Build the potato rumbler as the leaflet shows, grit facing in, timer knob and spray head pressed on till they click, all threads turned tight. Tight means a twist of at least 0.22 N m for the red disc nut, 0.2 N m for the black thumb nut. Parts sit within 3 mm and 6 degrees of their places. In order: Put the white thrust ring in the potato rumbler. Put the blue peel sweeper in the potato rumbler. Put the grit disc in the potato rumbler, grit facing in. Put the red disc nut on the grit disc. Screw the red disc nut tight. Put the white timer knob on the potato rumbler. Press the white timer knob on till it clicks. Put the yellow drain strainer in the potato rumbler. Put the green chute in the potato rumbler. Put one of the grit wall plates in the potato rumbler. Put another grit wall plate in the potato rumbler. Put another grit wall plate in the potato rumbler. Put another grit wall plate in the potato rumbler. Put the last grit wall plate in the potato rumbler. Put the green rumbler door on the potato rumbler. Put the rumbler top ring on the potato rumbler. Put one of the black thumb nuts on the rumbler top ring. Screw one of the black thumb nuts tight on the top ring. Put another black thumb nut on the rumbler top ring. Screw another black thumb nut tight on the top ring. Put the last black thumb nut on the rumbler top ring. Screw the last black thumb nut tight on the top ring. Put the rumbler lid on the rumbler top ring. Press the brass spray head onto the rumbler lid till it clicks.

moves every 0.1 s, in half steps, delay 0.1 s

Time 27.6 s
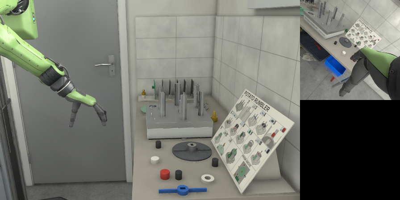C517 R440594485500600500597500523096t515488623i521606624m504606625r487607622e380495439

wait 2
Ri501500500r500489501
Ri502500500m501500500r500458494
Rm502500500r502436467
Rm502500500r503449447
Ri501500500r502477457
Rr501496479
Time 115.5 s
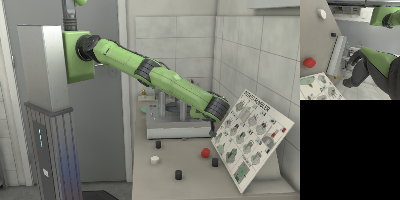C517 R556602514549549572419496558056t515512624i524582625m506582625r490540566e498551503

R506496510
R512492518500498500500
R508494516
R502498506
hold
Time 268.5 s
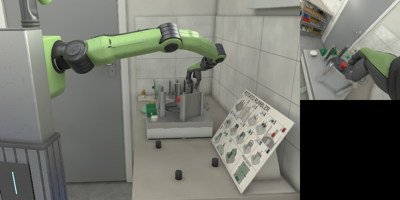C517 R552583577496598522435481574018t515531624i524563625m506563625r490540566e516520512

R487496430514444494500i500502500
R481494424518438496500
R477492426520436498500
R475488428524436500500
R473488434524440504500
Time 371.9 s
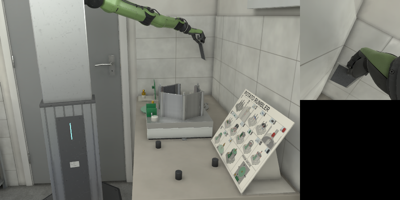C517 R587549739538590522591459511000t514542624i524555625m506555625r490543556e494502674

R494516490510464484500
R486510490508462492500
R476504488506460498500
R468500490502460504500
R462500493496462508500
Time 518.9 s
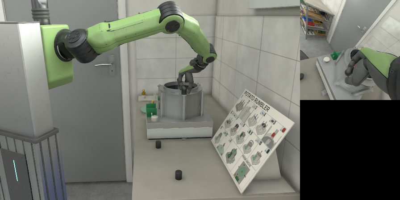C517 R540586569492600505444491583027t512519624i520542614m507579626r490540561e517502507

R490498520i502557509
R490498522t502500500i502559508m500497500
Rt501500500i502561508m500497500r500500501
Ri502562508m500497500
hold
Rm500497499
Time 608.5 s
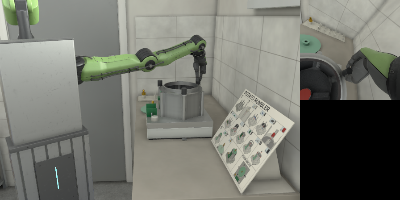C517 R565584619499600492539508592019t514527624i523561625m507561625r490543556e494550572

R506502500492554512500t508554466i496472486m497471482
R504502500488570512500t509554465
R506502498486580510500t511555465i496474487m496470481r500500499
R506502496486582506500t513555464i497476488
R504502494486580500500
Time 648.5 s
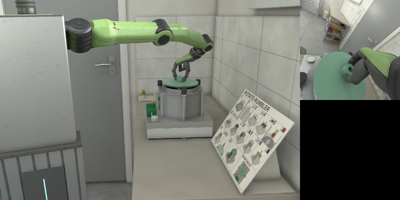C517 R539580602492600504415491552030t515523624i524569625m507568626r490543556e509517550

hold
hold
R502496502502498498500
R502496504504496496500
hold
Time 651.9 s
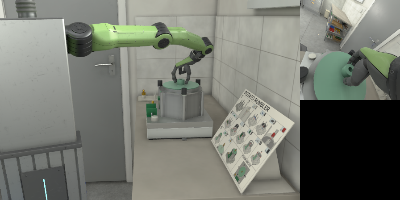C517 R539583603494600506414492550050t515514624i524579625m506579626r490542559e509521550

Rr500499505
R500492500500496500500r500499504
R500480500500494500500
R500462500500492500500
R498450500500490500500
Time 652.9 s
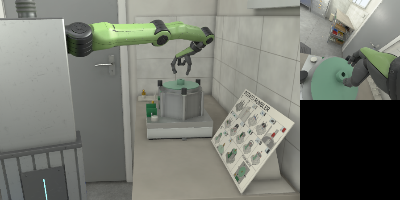C517 R539571603494600505410492543051t515514624i524579625m506580625r490540566e508518554

R512500480490510500500t500502500i500498500m500498500
R527500458480522500500t500504500
R543498431470536500500t501513499i499494500m500494499r500500498
R551494417464544498500t500504500i499498500m500498500r500500501
R543490423466540498500t500499500r500500501
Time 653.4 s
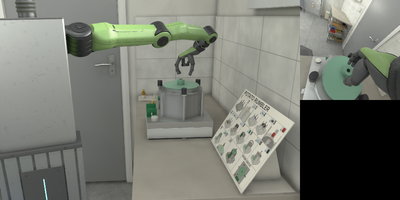C517 R546570592493599491420500560040t516521624i524576625m506576625r490541565e509522551

R529490444476530498500i500502500
R514492472486516498500
hold
hold
R500500500500500500500
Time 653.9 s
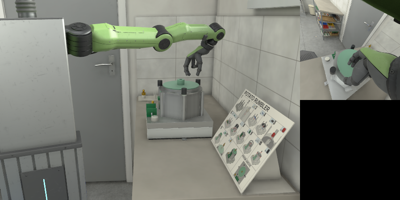C517 R551569581492597477432511573044t515518624i523577625m506576625r490540566e510523549

hold
hold
B502500501
B509500503
B519500507
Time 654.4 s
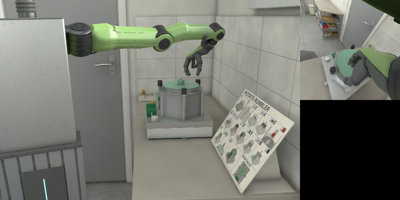C517 R551569582492597477432511573044t515517624i523577625m506576625r490541566e509523551

B529500512
B538501517
B547501520
B554501521
R496500504 B560501522
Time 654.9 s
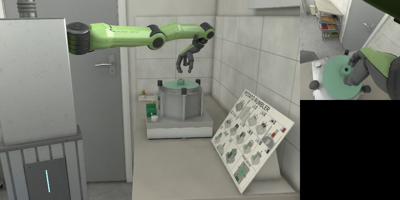C517 R540569607493597477429511569044t515517624i523577625m506576625r490541566e499523576

R498500502 B566502525
B569502526
B571502526
B572502526
B570502526
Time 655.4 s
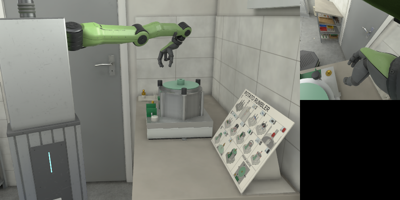C517 R516569653495597476423511562044t515517624i523577625m506576625r490541566e477523619

B568502524
B564502522
B559501521
B551501518
R502498494 B544501516
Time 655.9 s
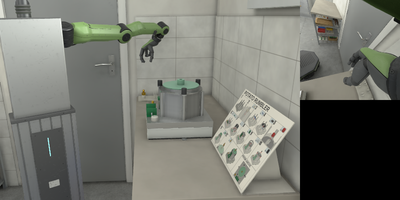C517 R491569691497597476418511556044t515517624i523577625m506576625r490541566e458523650

B536501514
B526501509
B516500505
hold
hold
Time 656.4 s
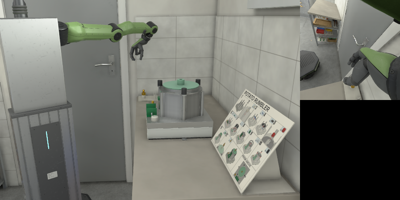C517 R476569711498597475416512552044t515517624i523577625m506576625r490541566e445523669

hold
hold
hold
hold
hold
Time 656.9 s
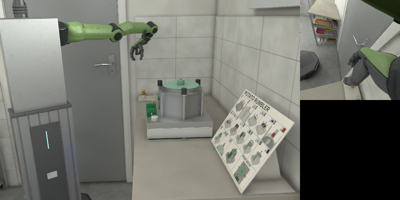C517 R476569711498597476416511552044t515517624i523577625m506576625r490541566e445523669

hold
R506518510502510496500
R514538524504524492500
R525564538506538490500
R531580548510550488500
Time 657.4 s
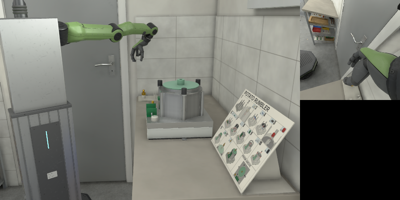C517 R478572713498597477420513559044t515517624i523577625m506576625r490541566e445524668

R533588552512556488500
R531590552512560488500
R527592550514560490500
R523590546516560492500
R517588542518560492500
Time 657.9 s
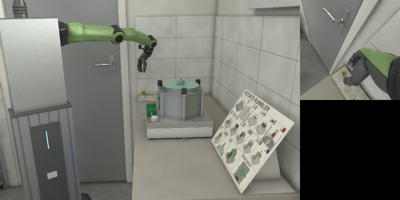C517 R486597727499599487464511593044t515517624i523577625m506576625r490541566e449527663

R509588538520560494500
R498582532522558494500
R492572524520554496500
R490552514518542496500
R490534508514530498500
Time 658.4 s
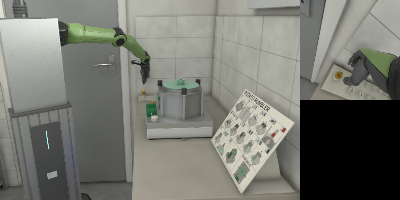C517 R486616735500600502510498599044t515517624i523577625m506576625r490541566e451530659

R492516504508516498500
hold
R500500500500500500500
hold
R500500498
R500510498e500510500
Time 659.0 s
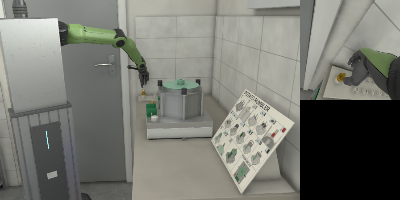C517 R485621736502600509523491597044t515517624i523577625m506576625r490541566e452531658

R500526500e500526500
R500542500e500542500
R500552502e500548498
R500554502e502550496
R500548502e500548500
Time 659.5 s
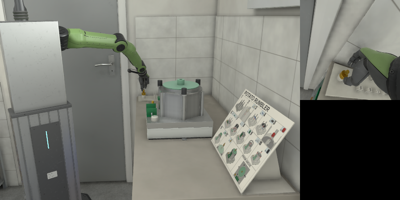C517 R485630736502600509524491597044t515517624i523577625m506576625r490541566e452542657

R500536502e498538504
R500518502e498520504
hold
hold
hold
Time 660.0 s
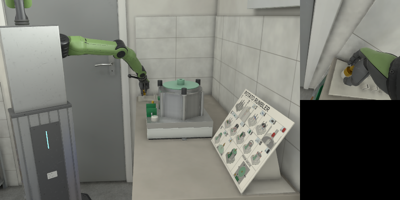C517 R485636736502600508523491597044t515517624i523577625m506576625r490541566e452547658

hold
Rt500502500i500497500m500497500
Rt500505500i500495500m500495500
Ri500495500m500495500
Rt500504500i500495500m500495500
R500500500t500503500i500495500m500495500
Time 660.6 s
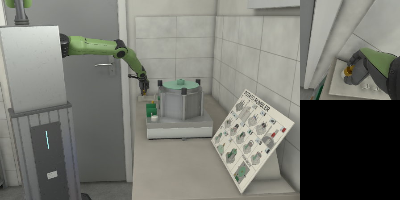C517 R485636736502600508523491597036t515521624i523573625m506572625r490541566e452547658

Rt500503500i500495500m500495500
Rt500503500i500495500m500495500
Rt499503500i500495500m500494500
Rt499503501i500495500m500499500
Rt500504500i500500499
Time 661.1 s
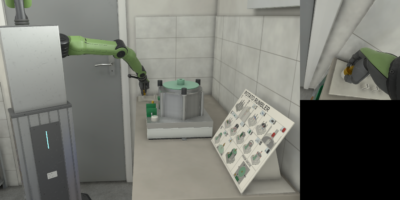C517 R485636736502600508523491597026t515525624i524566626m506566626r490541566e452547658

Rt501507499i500496499m500495498r500500499
Rt502515495i499492497m500490496r500500497
Rt502517495i499489497m500489496
Rt501517495i498489497m499488496r500500497
Rr500500497
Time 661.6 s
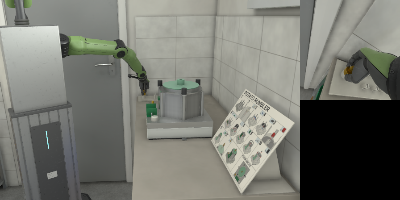C517 R485637736502600508523491597022t515527624i524564625m507565625r490541563e452547658

hold
Rt502520494i499489497r500500497
Rt502524492i498487496m500487495r500500497
R500494500500492500500t503525491m500486494
R500486500500478500500r500501497
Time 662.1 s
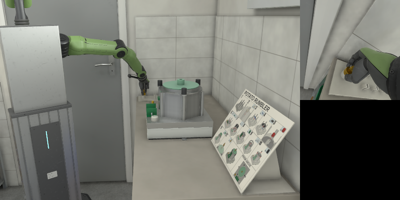C517 R485636736502600508523491597022t515527624i524564625m506564626r490541559e452547658

R502472500500464500500i498486496
R502458500500456500500
R500456498500462500500r500501499
R500464498500474500500
R500478500500486500500
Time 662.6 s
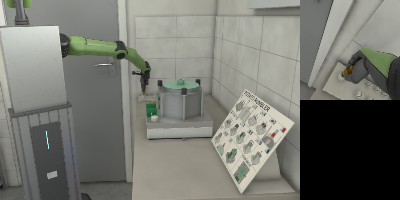C517 R485629736500600509495491599022t516527624i524564626m506564626r490542556e452548657

hold
hold
hold
R522494504506512500500
R550486505514526500500
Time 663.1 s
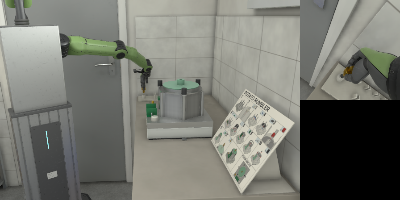C517 R487626737499599510491490599022t516527624i524564626m506564626r490542556e452548657

R584482505522540498500
R606478503528550494500
R618474500532556490500
R616470498534556484500
R608462499532556478500
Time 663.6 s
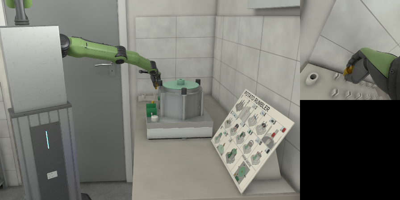C517 R511621738512595529528468591022t516527624i524564626m506564626r490542556e452555655

R598456499528554474500
R582452497520550476500
R562450497512544480500t501525491m500487495r500501500
R550446499510540482500
R532458498508530486500e486498522
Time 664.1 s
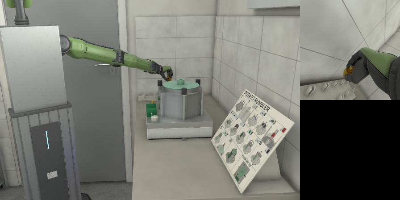C517 R533609737544583534554445564022t515527624i524564626m507564626r490543556e449560658

R518472498504520492500e490498516
R512474500502514496500e490496516
R514470500502512496500e480494528
R510476496500512498500e473492542
R506484496500512500500
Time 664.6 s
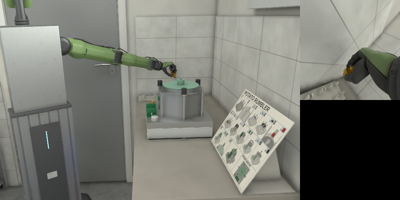C517 R539601736555579528561440552022t515527624i524563626m507564626r490543556e444558666

R506482496500512500500
R512470492502518498500
R516456486502526502500
R516448482500530504500
R514444476500532508500
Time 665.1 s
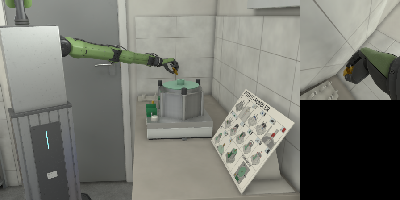C517 R542594734557580519569440541022t515527624i524563626m507564626r490543556e443555668

R514442466498532514500
R511442454498534522500
R507442446498532526500
R505440438496526530500
R505440428496520536500t503525491
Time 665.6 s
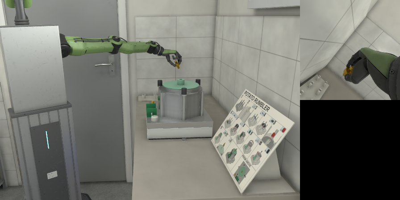C517 R545578721544590501588457518022t515527624i524564626m507564626r490543556e444538670

R505438416499514540500
R507440402501506544500
R511442390503498542500
R512452382505490538500
R514464380504484530500
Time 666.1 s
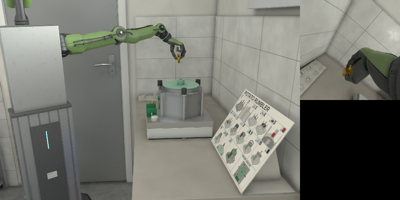C517 R546564695509600500598491515021t515527624i524564626m507563626r490543556e454526654

R514472378504480522500
R514478378504478516500
R512484376502480510500
R508490376502480506500t505525492i498485495m499489496
R504492376502482502500
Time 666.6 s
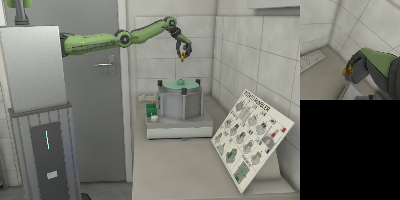C517 R549559666495600503595504531021t515527624i524564626m507563626r490543556e461530638

R500498376502484498500
R494502376502486496500
R488510376502486494500
R480516378502488492500
R474522382502492492500
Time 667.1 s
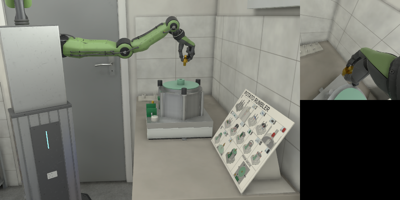C517 R548560631498600506589499545021t516527624i524564626m506562626r490543556e464545621

R468528384500496492500
R467530398498498494500
R469526420498498494500
R475520444
R481516460498500496500
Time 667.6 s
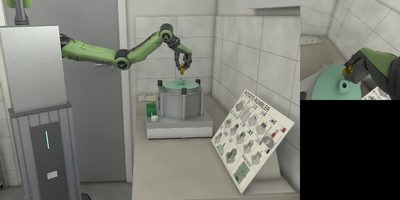C517 R541568607504600506588493547021t516527624i524564626m506562626r490543556e462557615

R486512470
R490508478t502519494i497488496m499494497
R492504486t502518495i498489496
R496502494
R498500498500500500500i498488496
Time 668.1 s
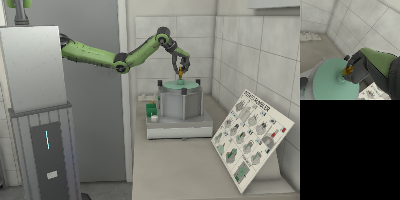C517 R538570602505600505588493547021t516527624i524564626m506562625r490543556e461560614

hold
hold
R506498500496498500500
R510498500494498500500
R508498500496498500500m501495498
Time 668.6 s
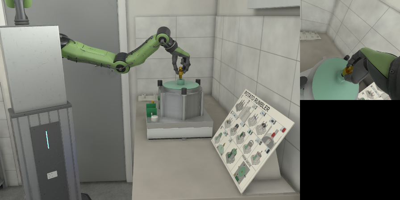C517 R539570602505600503587494548021t516527624i524564626m505562625r490543556e462559613

hold
hold
hold
R498500502500500502500
R498500502500500504500
hold
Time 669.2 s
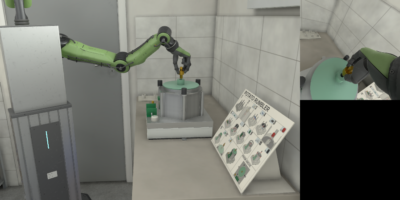C517 R540570602505600503587495548022t516527624i524564626m507562625r490543556e462559613

Rt501519494
hold
hold
R500502500
R500514500e500516500
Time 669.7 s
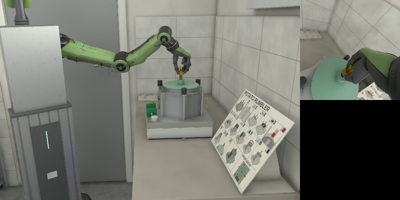C517 R539570602503600502587496548022t515527624i524564626m507562625r490543556e462558612

R498526500e500530500
R498530500e500532500
R500516500e502520500
Rt502521494i498487496m499493498
Rt503524492i498485495m499492497
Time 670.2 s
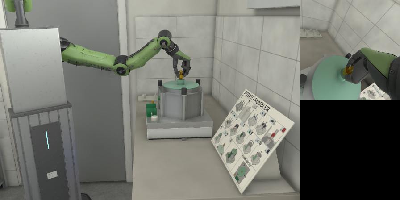C517 R539575602504600502587496548021t515527624i524564626m507562625r490543556e462564612

R500502500t503526492m499491497
Rt503523493i498486495m500492497
Rt503525491i497485494m500491496
Rt505537484i496478491m500485493
Rt505539481i496477490m499483492
Rt506541481i496476490m499482492
hold
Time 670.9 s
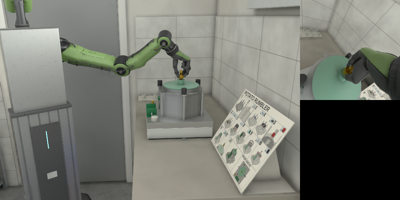C517 R539575602504600502587496548020t515528624i522565625m505562625r490543556e462564612

Rt506540481i498475490
hold
hold
R500512500500498500500
R500524500500496500500
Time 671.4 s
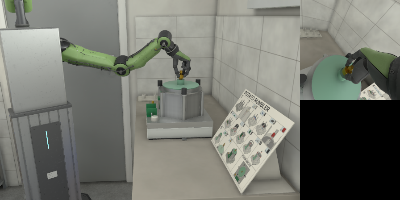C517 R539575602504600502587496548018t514529624i529563625m505560625r490543556e462564612

R500526500
R502524500i491475489
hold
Rt507537483i493478492m501481490
Rt506538482i499475490m501482490
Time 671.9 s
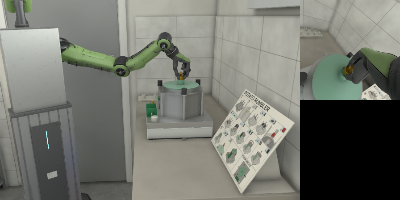C517 R539577602504600502587495550019t514529623i520566626m506560625r490543556e462565613

R502516502500498502500
R498520506
Rt501539482i498476491
R498520504502498504500t504539482
hold
hold
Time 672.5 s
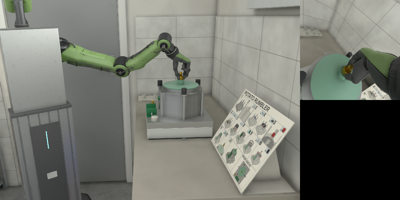C517 R540577601505600502586494550019t516529624i522566626m509561625r490543556e462565613

R498510500500500502500
R498500498
R498500498500500500500
hold
R496500500
hold
